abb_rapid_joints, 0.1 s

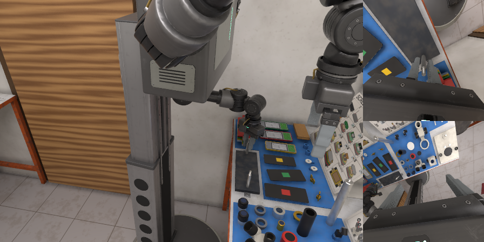R joints 133 34 -123 138 -60 18 -171, 380 -240 481, 0 0 -100, 0 -100 0, 110. L joints -25 -6 11 117 -29 -91 -108, 240 255 63, 0 0 -100, -83 56 0, 20. Torso joints 929. Base. Camera 267 -738 775, -28 80 -53, 94 34 1
T_ROB_R: MoveAbsJ [133.1,34.4,-123.2,138.4,-60.1,18.5,-171.4], vmax, fine, tool0;
T_ROB_R: g_MoveTo 110.0;
T_ROB_L: MoveAbsJ [-24.9,-5.8,10.9,116.5,-28.7,-91.2,-107.9], vmax, fine, tool0;
T_ROB_L: g_MoveTo 20.0;
Set_torso [929.4];
Set_base [0.0,0.0,0.0];

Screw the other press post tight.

T_ROB_R: MoveAbsJ [133.0,34.4,-123.2,138.4,-60.1,18.4,-171.4], vmax, fine, tool0;
T_ROB_L: MoveAbsJ [-26.0,-3.1,5.8,116.8,-16.3,-90.8,-86.5], vmax, fine, tool0;
Set_base [0.2,0.0,0.0];
